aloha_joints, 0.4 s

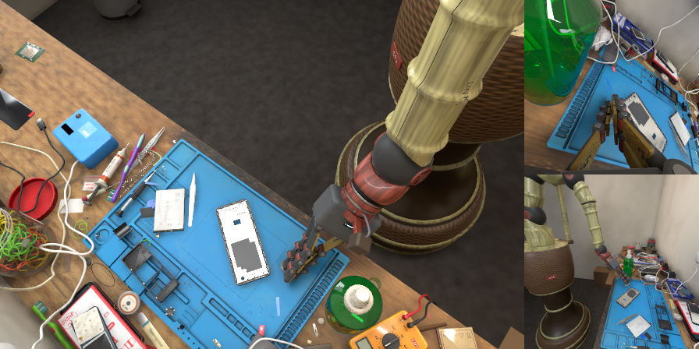R joints -49 18 70 80 -155 35 -53, 485 423 792, 63 36 -69, 78 -36 52, 2. Torso joints 266. Camera 487 560 1475, 5 -44 -90, -99 10 -10
[-0.854, 0.307, 1.214, 1.398, -2.708, 0.603, -0.928, 0.01, 0.266]

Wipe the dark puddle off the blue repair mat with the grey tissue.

[-0.846, 0.300, 1.221, 1.403, -2.722, 0.606, -0.920, 0.04, 0.266]
